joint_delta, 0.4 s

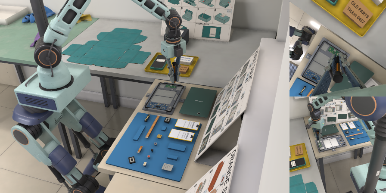R joints -34 36 -3 95 2 49 -110, 477 272 843, 0 0 -100, 65 76 0, 11. Torso joints 282. Base. Camera 889 -959 1642, -35 75 -57, 93 37 -8

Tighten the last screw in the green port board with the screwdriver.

R402524364486609514931495
